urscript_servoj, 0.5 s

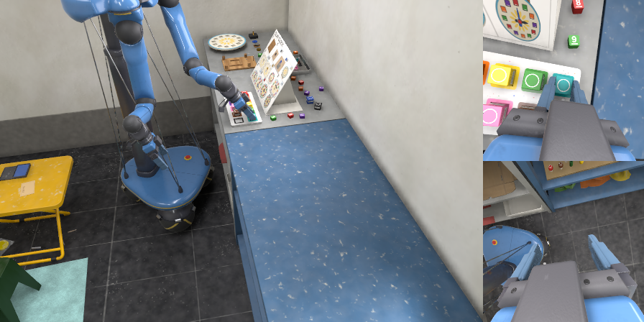R joints 73 -7 120 28 -112 -84, 259 -464 773, 40 16 -90, 38 -93 0, 94. L joints -44 29 76 -31 -89 64, 575 -107 815, 53 20 -83, 40 -92 3, 32. Torso joints 586. Base. Camera 972 -1713 1884, -21 74 -63, 97 24 -4
servoj([1.2691, -0.1272, 2.0957, 0.4897, -1.9623, -1.4637]) # right
rq_move(0) # right
servoj([-0.7724, 0.5138, 1.3214, -0.5376, -1.5556, 1.1217]) # left
rq_move(168) # left
set_torso([0.586])
set_base([0.000, 0.000, 0.0000])

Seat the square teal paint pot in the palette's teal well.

servoj([-0.7726, 0.5124, 1.3205, -0.5377, -1.5531, 1.1236]) # left
rq_move(128) # left
set_base([0.000, 0.000, 0.0001])
